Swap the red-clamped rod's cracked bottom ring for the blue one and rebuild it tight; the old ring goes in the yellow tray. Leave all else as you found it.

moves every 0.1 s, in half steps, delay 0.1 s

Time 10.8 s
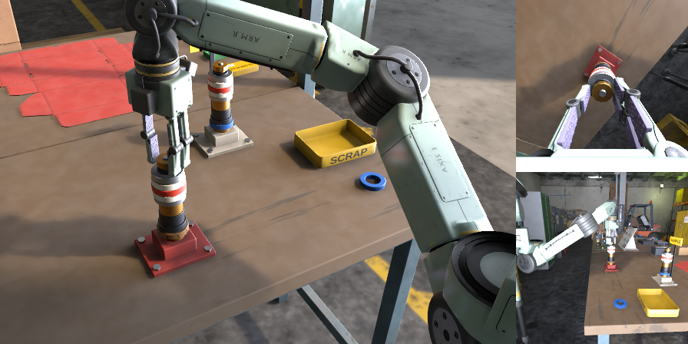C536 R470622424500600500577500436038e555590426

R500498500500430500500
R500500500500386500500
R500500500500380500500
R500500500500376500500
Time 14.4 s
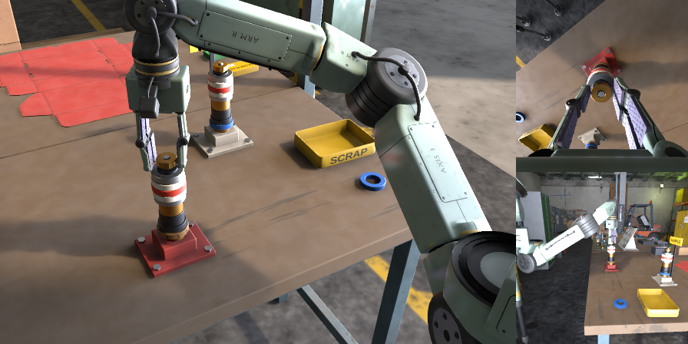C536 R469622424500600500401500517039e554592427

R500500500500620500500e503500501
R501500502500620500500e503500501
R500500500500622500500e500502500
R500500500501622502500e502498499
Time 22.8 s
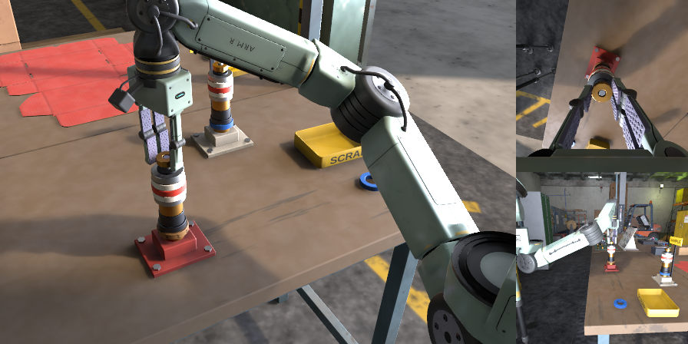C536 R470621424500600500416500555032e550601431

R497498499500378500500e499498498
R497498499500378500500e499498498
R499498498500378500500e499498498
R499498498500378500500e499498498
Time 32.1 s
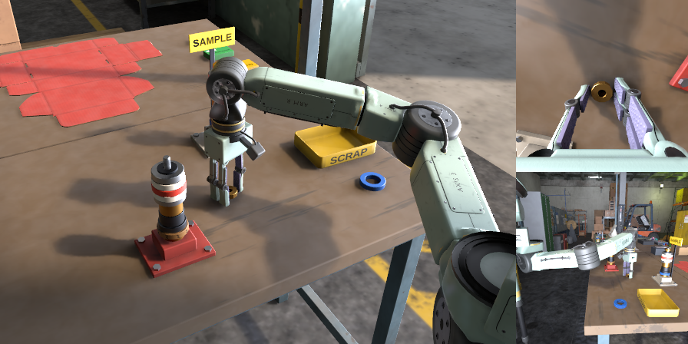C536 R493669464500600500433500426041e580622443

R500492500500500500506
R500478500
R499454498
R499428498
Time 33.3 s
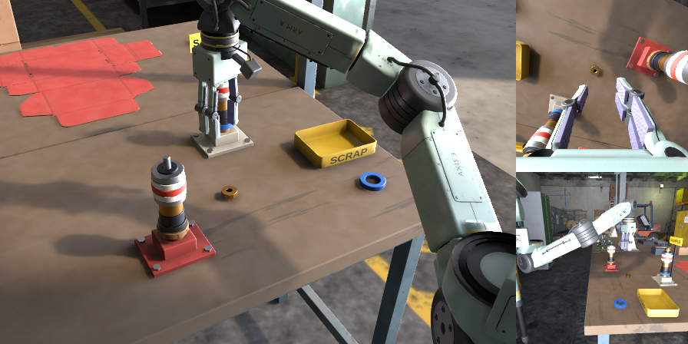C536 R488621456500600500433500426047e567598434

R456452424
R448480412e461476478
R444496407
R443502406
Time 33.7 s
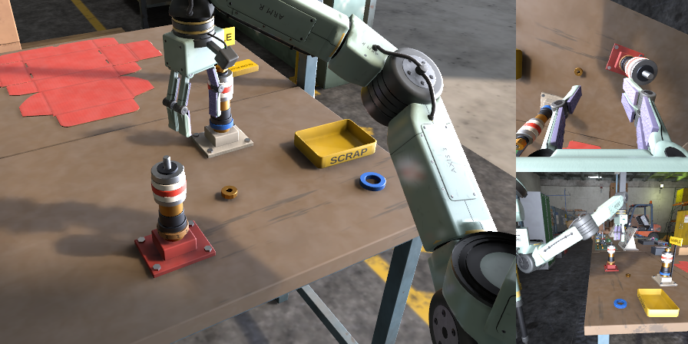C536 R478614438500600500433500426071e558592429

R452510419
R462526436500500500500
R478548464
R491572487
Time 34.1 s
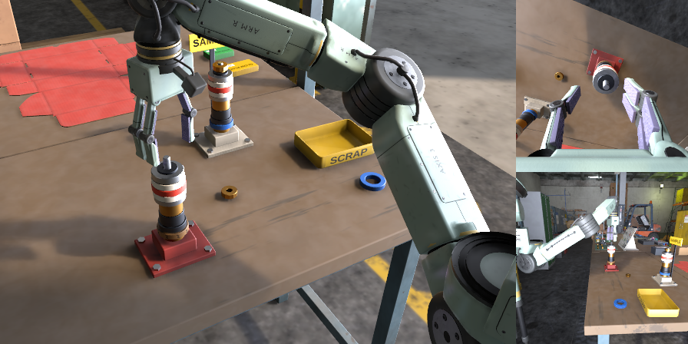C536 R470620424500600501433501426071e553593427

R499574498
R501558502
R500536500
R500518500
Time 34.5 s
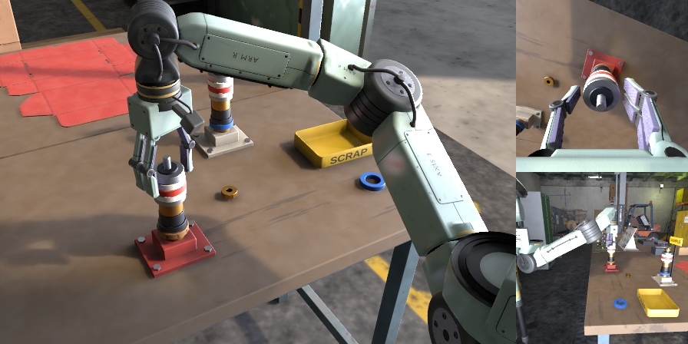C536 R469632424500600500433500426071e555599431

R500508500
hold
hold
R500498500500500500477
hold
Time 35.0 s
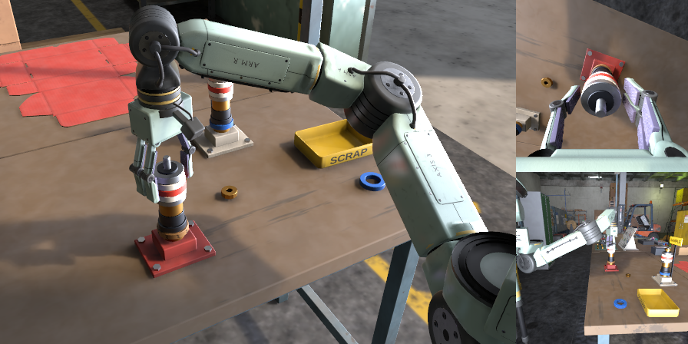C536 R469633424500600500433500426071e555600432

R500500500
hold
hold
hold
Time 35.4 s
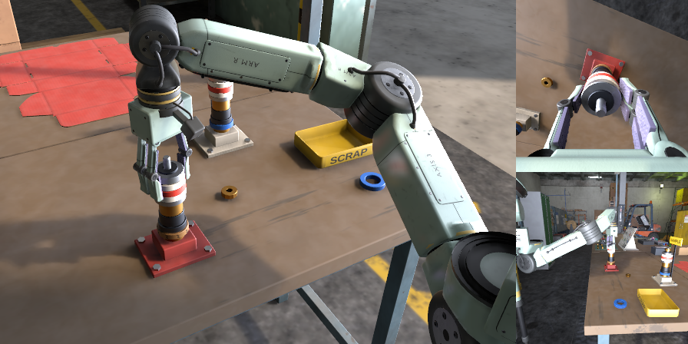C536 R469633424500600500433500426056e555600432

hold
hold
hold
hold
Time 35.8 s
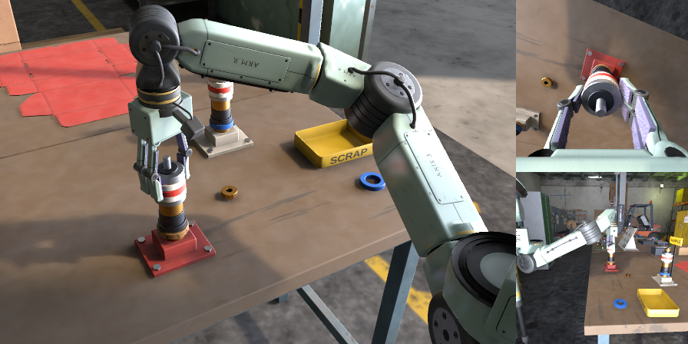C536 R469633424500600500433500426056e555600432

R500488500
R500472500
R500446500
R500428500
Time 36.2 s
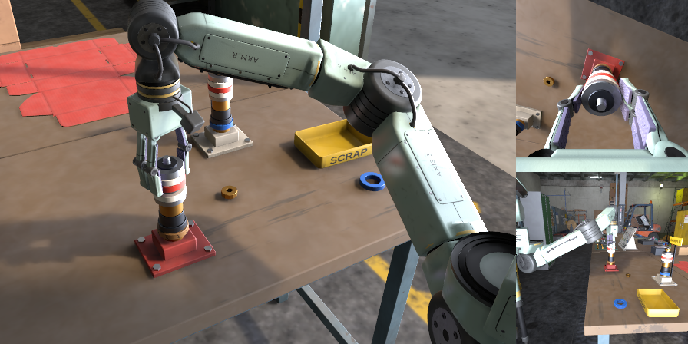C536 R469628424500600500432500426056e554597430

R500428500
R502442506
R504462527
R506480552
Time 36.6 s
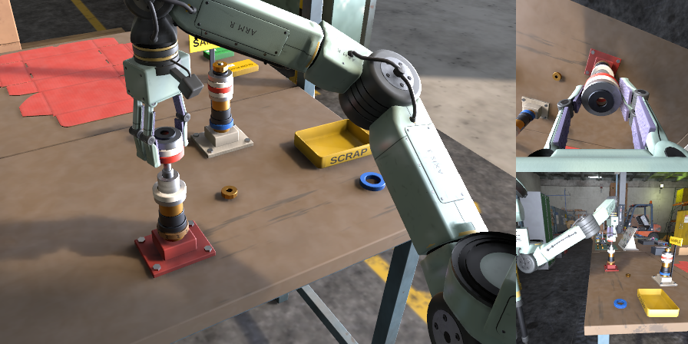C536 R470615426500600500433500426056e551592426

R508496576
R507512592
R507538589
R508562576e515528522
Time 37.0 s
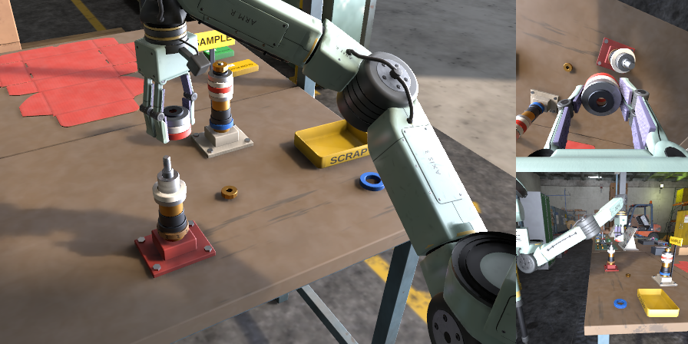C536 R471618443500600499433500426056e551595428

R507582563e521534527
R504590545
R503598529
R502598521
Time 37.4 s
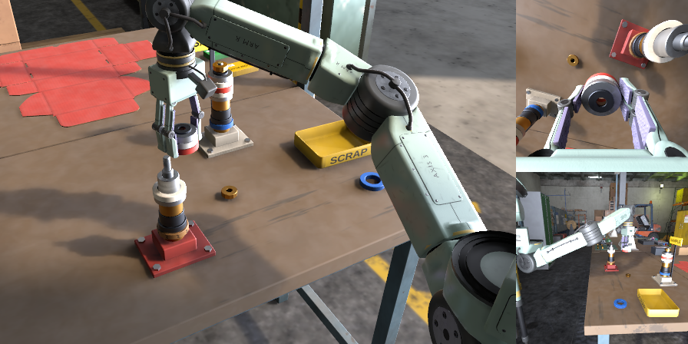C536 R472637454500600500433500426056e556604434

R502602513
R501600509
R501594504
R499584503
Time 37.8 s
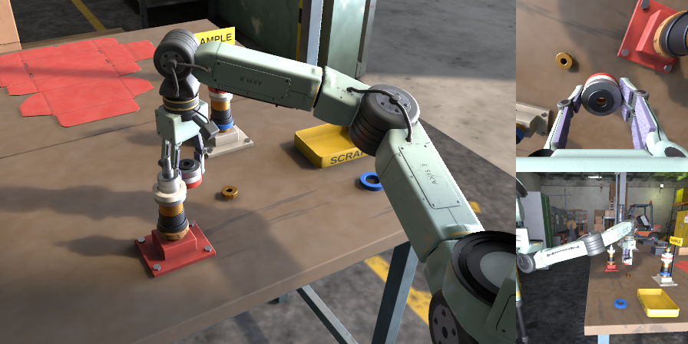C536 R472659457500600500432500426056e559615439

R500560500
R501536502
R500518500
R500508500
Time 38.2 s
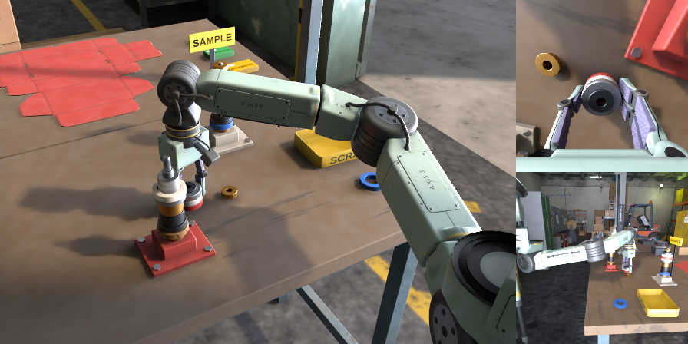C536 R472669457500600500433500426056e560620440

hold
hold
R500500500500500500510
hold
hold
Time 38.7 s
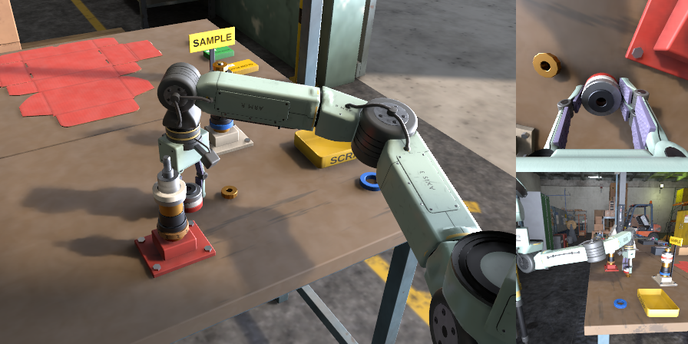C536 R472669457500600500432500426058e560620440

hold
R500494500500500500505
R502480499
R501456497
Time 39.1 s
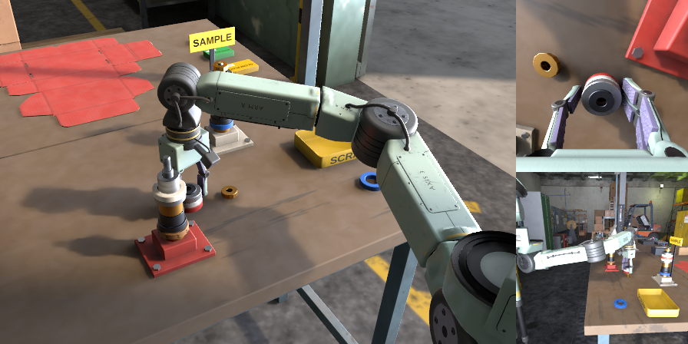C536 R472669457500600500432500426071e560619440

R499428498
R499408498
R501396494
R499394488
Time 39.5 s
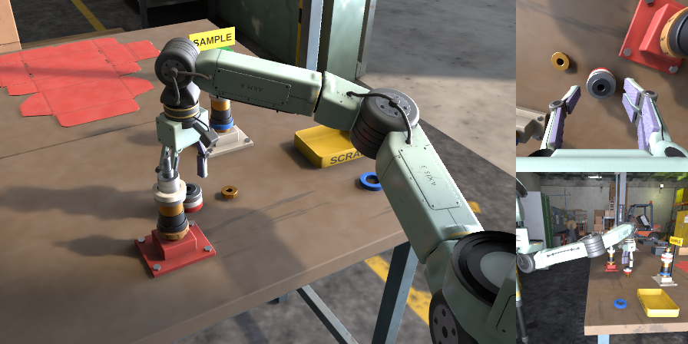C536 R472652456500600500432500426071e558610437

R498392482
R499396477
R496396466
R495408453500500500478
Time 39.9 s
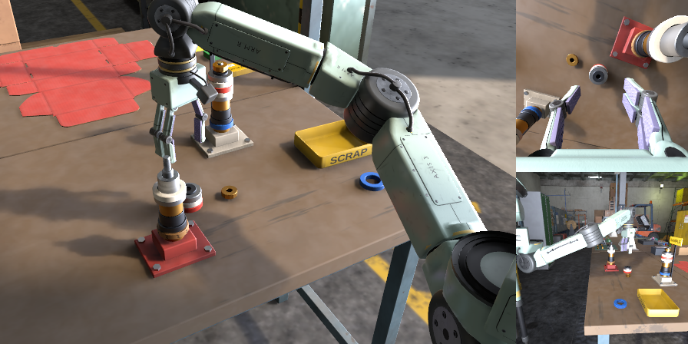C536 R472629452500600500432500426071e553599431

R494424434
R493448418
R491474402
R492504409
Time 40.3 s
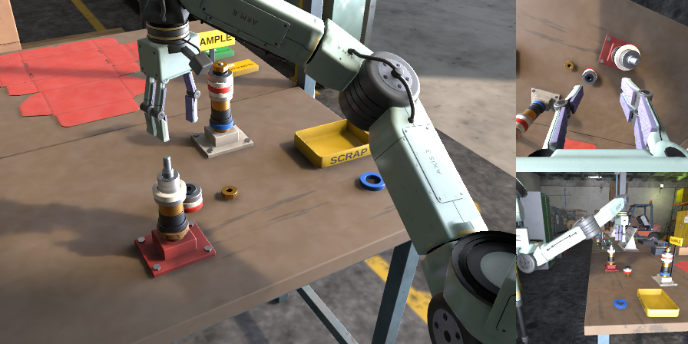C536 R471615437500600500433500426054e552592427

R494526431
R496550459
R497570485e515524519
R499574498
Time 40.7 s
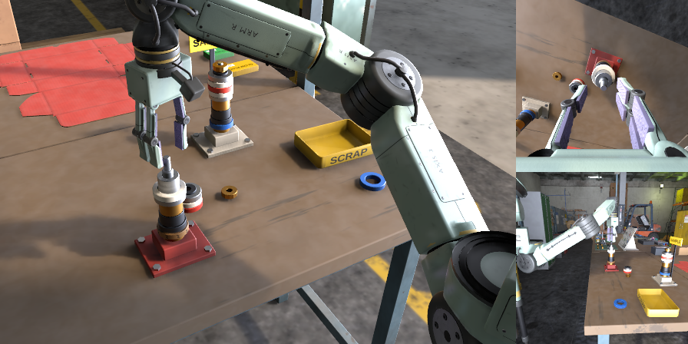C536 R470622424500600501433500426049e554595429

R500558500
R500536500
R500518500
hold
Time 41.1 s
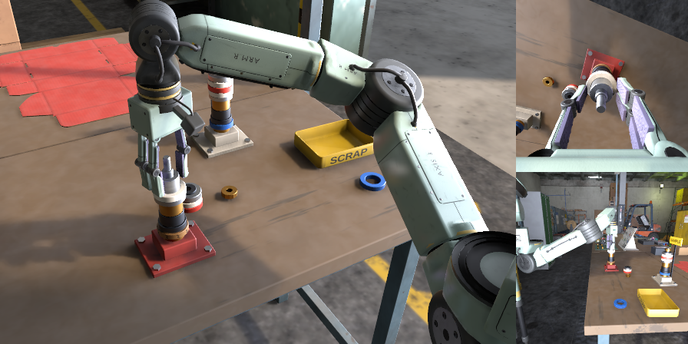C536 R470632424500600500433500426049e555599431

hold
R500500500500500500477
hold
hold
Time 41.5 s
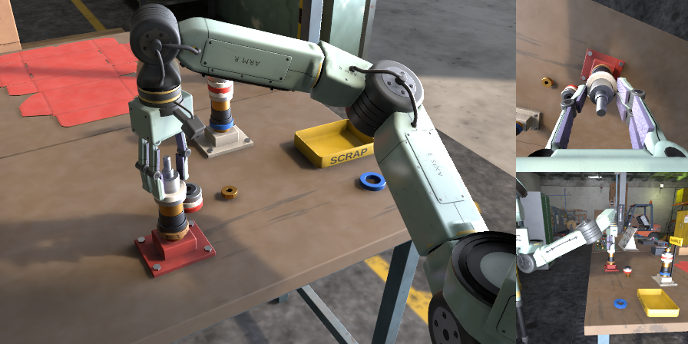C536 R470633424500600500433500426045e555599432

hold
hold
hold
hold
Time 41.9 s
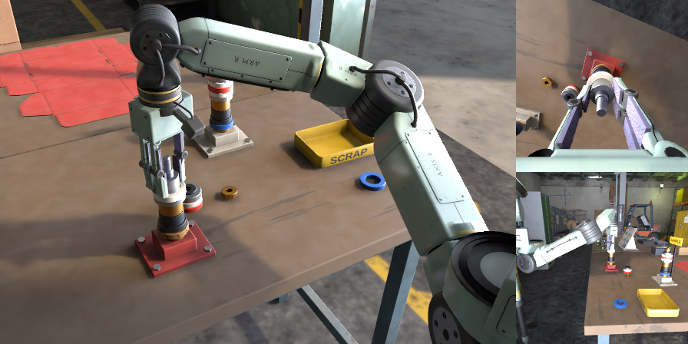C536 R470633424500600500433500426035e555599432

hold
hold
hold
R500486500
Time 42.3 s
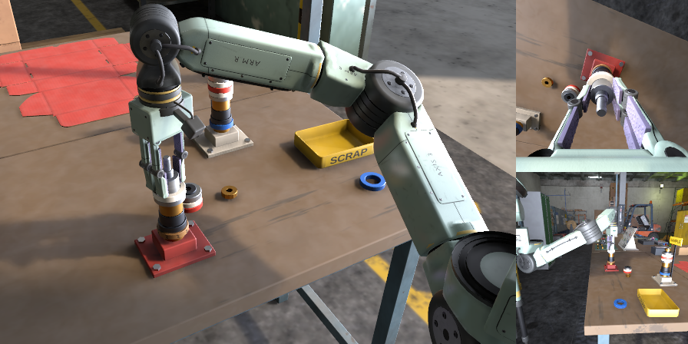C536 R470633424500600500433500426035e555599432

R500470500
R500442500
R500422500
R501410497
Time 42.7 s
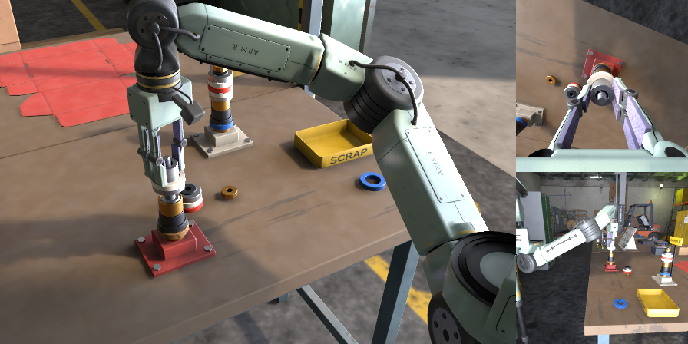C536 R470622424500600500433500426035e553595429

R499416496
R494438487
R488462475
R471480447
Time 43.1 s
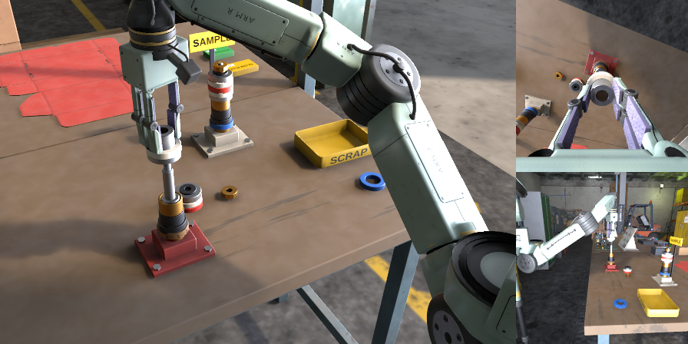C536 R469610422500600500433500426035e550590424

R460496423
R455522412
R459548419
R467572438e478520503
